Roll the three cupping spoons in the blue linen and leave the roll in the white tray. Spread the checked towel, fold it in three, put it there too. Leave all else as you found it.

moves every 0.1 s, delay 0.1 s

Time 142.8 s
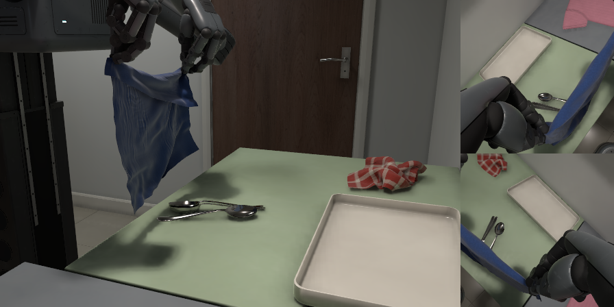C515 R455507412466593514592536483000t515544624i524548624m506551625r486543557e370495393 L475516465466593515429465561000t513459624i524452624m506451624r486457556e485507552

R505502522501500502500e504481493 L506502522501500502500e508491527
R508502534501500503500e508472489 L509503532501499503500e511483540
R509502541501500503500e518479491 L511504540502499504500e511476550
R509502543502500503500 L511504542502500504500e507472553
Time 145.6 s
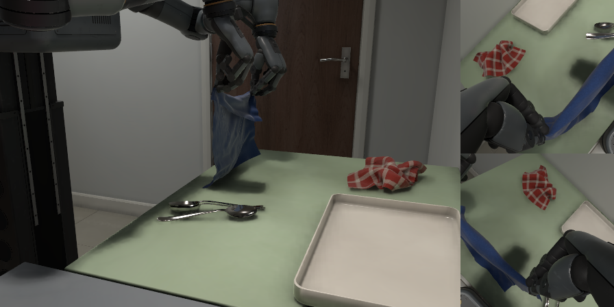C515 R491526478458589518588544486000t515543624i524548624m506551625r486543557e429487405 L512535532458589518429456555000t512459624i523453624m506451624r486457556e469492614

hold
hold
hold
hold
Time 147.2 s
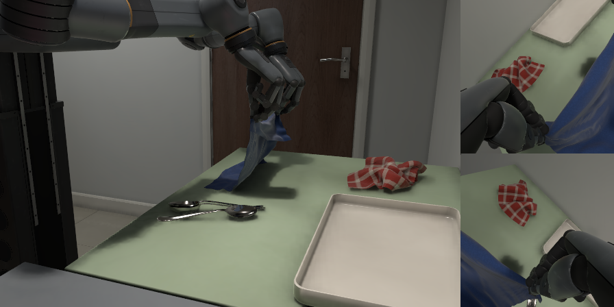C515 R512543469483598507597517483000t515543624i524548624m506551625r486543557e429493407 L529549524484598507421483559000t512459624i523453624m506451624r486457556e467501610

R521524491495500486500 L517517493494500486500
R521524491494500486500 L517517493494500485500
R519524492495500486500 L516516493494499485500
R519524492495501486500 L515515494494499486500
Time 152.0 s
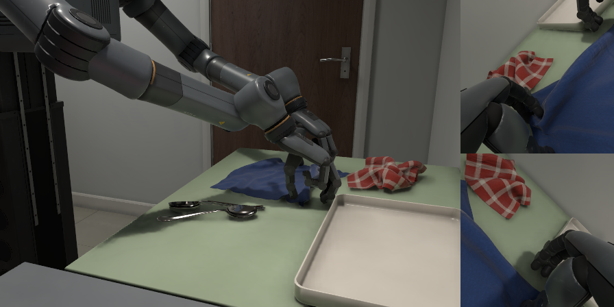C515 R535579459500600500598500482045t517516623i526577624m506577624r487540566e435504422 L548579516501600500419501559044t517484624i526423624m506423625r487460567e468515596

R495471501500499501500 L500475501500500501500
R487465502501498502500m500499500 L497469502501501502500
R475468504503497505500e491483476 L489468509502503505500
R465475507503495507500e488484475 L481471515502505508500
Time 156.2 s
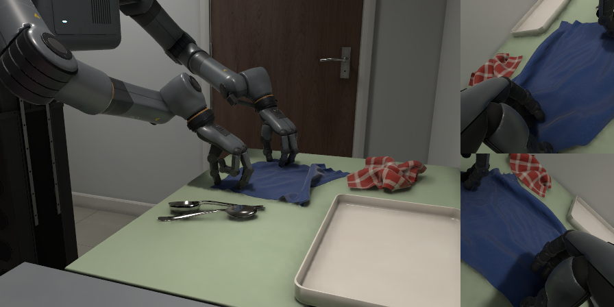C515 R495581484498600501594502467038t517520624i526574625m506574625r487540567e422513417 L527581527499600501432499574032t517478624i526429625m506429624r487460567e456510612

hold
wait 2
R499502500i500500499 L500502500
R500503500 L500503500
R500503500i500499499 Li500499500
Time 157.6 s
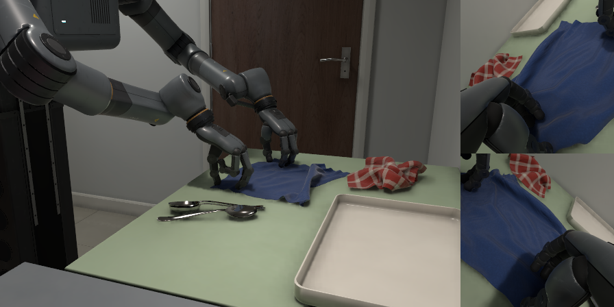C515 R494581484499600501594502467038t517520624i526573625m506574625r487540567e422513417 L527581527499600501432499574032t517478623i526429625m506429624r487460567e456510611

L500503500
hold
hold
Rt500505500i500495500m500495500 L500504500t500495500i500504500m500505500
hold
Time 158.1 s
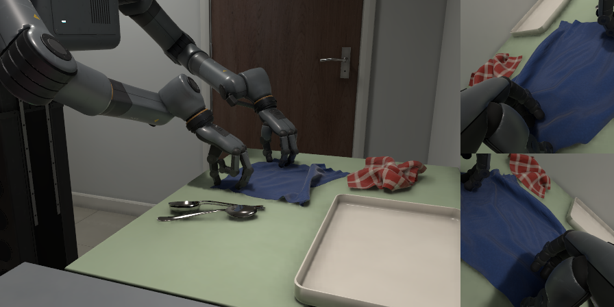C515 R494581484499600500594501467037t517520624i526573625m506573625r487540567e422513418 L527581527499600501432499574031t517477623i526429625m506430624r487460567e456511611

Rt500505500m500495500 Li500504500m500505500
R500504499t500505500i500495500m500495500 Lt500496500i500505500m500505500
Rt500505500i500495500m500495500 Lt500496500m500505500
Rt500505500i500495500m500495500 Lt500496500i500505500m500505500
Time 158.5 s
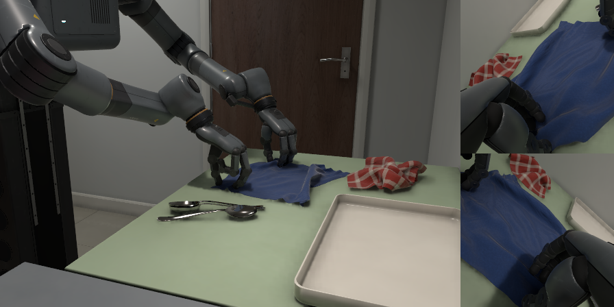C515 R494581484499600501594501467025t516525624i525567625m506567625r487540567e422513418 L526581527499600501432499574021t516473624i525435625m506436625r487460567e456511611

Rt500505500i500495500m500495500 Lt500496500i500505500m500505500
Rt500505500i500495500m500495500 L501505500t500495500i500505500m500505500
Rt501506500i500495500m500495500 Lt501495500i500505500m500505500
Rt501506500i500495500m500495500 Lt501495500i500505500m500505500
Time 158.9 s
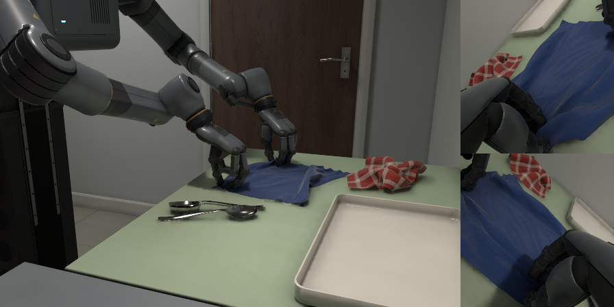C515 R494581484499600501594501467016t516529624i525561625m506561625r487540567e422513418 L526581527499600501432499574011t516469624i525440625m506442625r487460567e456511611

Rt501507500i499495500m500495500 Lt501495500i500505500m500505500
Rt500507500i499494500m500495500 L500504500t500495500i500505500m500505500
Rt500507500i499494500m500495500 Lt500495500i499505500m500506500
R501504498t500508499i499494500m500495500 Lt500494500i499506500m500506500
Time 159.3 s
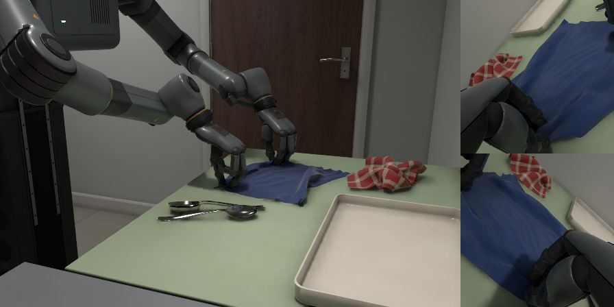C515 R494581484499600501594501467004t516534625i524555625m506555625r487540567e422513418 L526581527499600501432499574001t516465624i524446625m506448625r487460567e456511611

R501504498t501509499i499494499m500495500 L501505500t501494500i499506500
Rt501508499i499494499m500494500 Lt501497499i500504499m500502499
Rt501509497m500496498 L501505501t502482493i499510496m500509495r500500499
Rt503525490i499486495m500489494r500500498 Lt504467486i499517493m500516491r500500497
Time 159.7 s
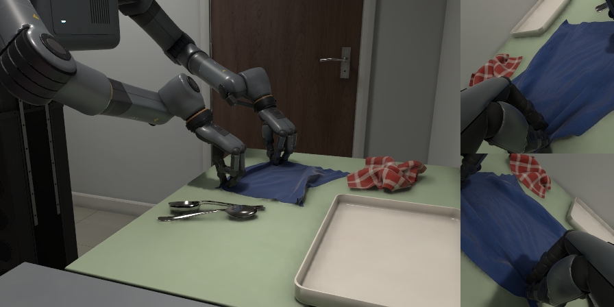C515 R494581484499600501594501467000t516537625i524552626m506551626r487540567e422513418 L526581527499600501432499574000t516465624i524450625m506451625r487460567e456511611

Rt505538481i498479490m500483489r500500497 Lt506457478i498521490m500520487
Rt507542478i498477489m500481488 Lr500500497
Rr500500497 Lr500500497
Rr500500497
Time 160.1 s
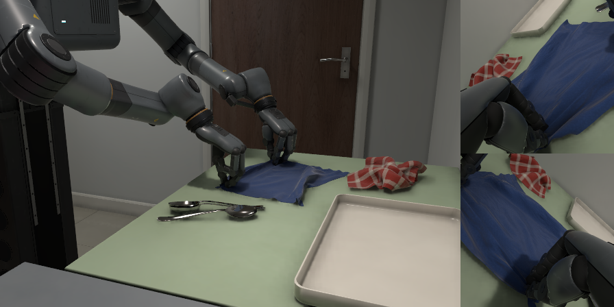C515 R494581484499600501594501467000t516539624i524552625m506550625r487540563e422513418 L526581527499600501432499574000t515464624i524451624m506452625r487459563e456511611

Lr500500497
Rr500500497 Lr500500497
hold
Rr500500497 Lr500499497
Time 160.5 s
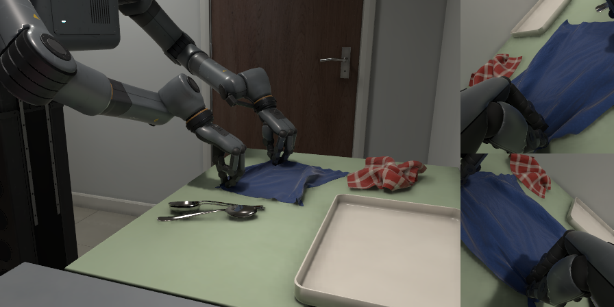C515 R494581484499600501594501467000t516539624i524552625m506550625r487540560e422513418 L526581527499600501432499574000t514463624i524451624m506452625r487459560e456511611

Rr500501498
R500503499500500501500r500501498 L500503502
R499498499501499502500 L498497503501499502500r500499499
R498493499501499504500r500501499 L496490504502497505500
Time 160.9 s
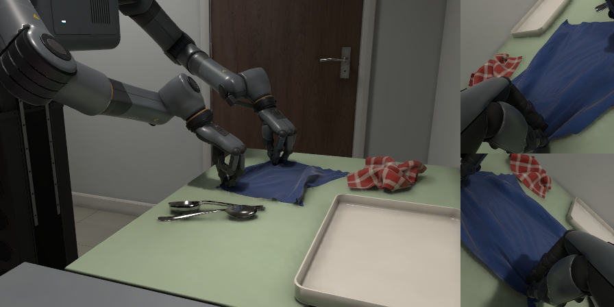C515 R494581484498600501595503468000t516539624i524552625m506550625r487541558e422513417 L526580527498600501432498573000t514463624i524451624m506452625r487458557e456510612

R496486500502498506500 L494482505503496506500r500499499
R494482500503498507500r500501499 L492478506503496507500
R492482500503497508500r500501499 L490479506504496507500
R490485501503496508500 L489481506504495507500
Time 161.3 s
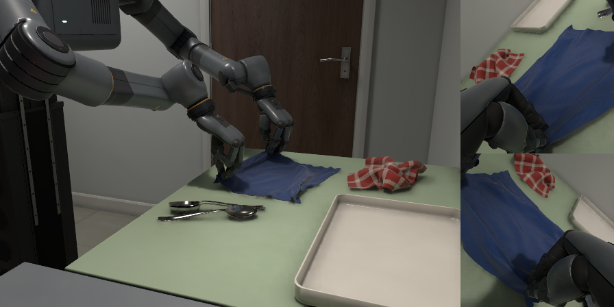C515 R492575485489599505595512470000t516539624i524552625m506550625r487542557e422511415 L522573529489599504429489569000t515463624i524451624m506452625r486457556e457507614

R488488501504496508500 L488483508504495508500
R487490502504497508500 L487485508505495508500
R489492501503497507500e501492494 L488487508504496506500
R492495500502497505500 L490490507503497505500
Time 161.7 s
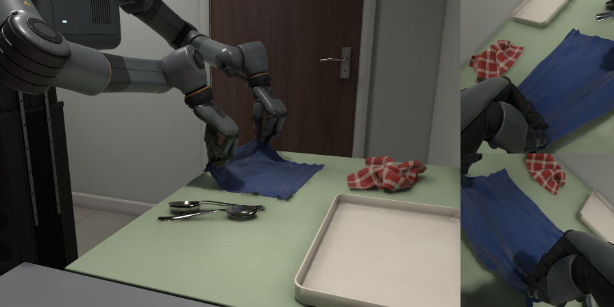C515 R486569486477597511594525477000t516539624i524552625m506550625r486543556e422507411 L516566532477597509425476562000t515462624i524451625m506451625r486457556e458501617

R495498499 L495495505
hold
L502499502501500500500
hold
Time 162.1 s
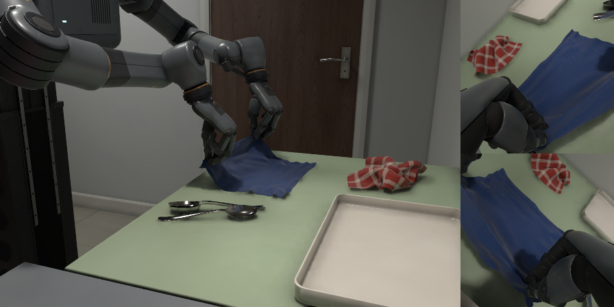C515 R485568487475596511594527479000t516539624i524552625m506550625r486543556e422506411 L514565533474596510425473561000t515462624i524451625m506451625r486457556e458500617

hold
hold
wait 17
R494496500 L496494504
R490493501 L492489506
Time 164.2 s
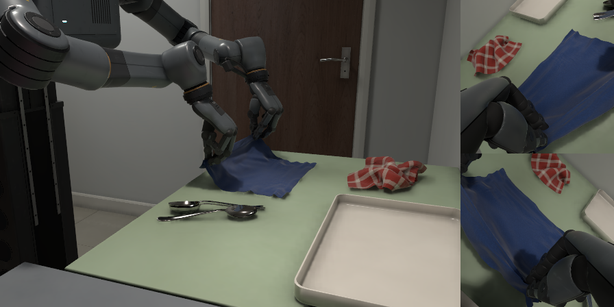C515 R484567487475596511594527479000t516539624i524552625m506550625r486543556e422506411 L513564533474596511425473561000t515462624i524451625m506451625r486457556e458500618

R495499498498500499500 L497496504500500498500
R503508495498500498500 L505507500499500497500
R510514492498500497500 L512513498499499496500
R513516491497500496500 L516516497499499495500
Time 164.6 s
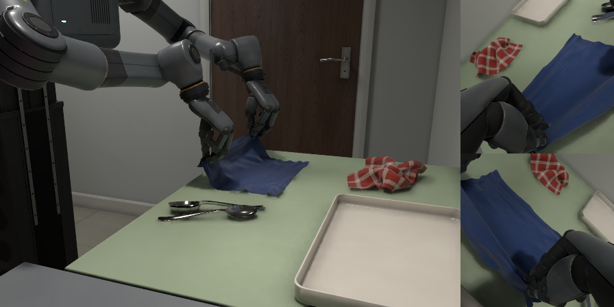C515 R485568487477597510595525479000t516539624i524552625m506550625r486543556e422506411 L513564533477597509424476561000t515462624i524451625m506451625r486457556e456500619

R512515491497501495500 L515515496499499495500
R509512492498501495500 L513512498499499495500
R504508495 L508507500
R501504497 L504502502500500498500
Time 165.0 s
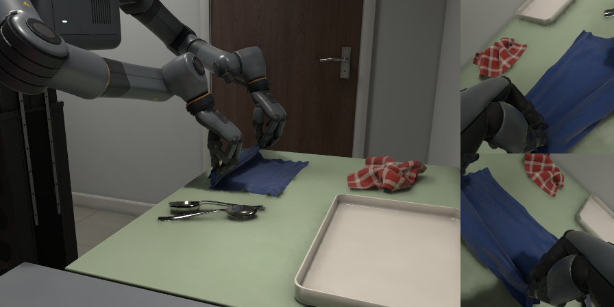C515 R490573484484598508596518478000t516539624i524552625m506550625r486543556e421508412 L518571531483598507422482560000t515462624i524451625m506451625r486457556e456505615

hold
hold
R499501497
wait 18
R499502498499500501500 L501501503501500500500
